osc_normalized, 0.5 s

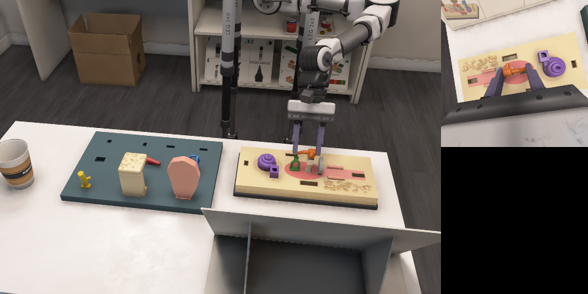R 826 124 108, 55 0 -83, 0 -100 0, 46. Base. Camera 1654 15 813, -75 -10 -65, -13 99 0

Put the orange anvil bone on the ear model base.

[0.000, -0.003, -0.028, 0.003, -0.008, 0.000, 0.35, 0.000, 0.000, 0.000]
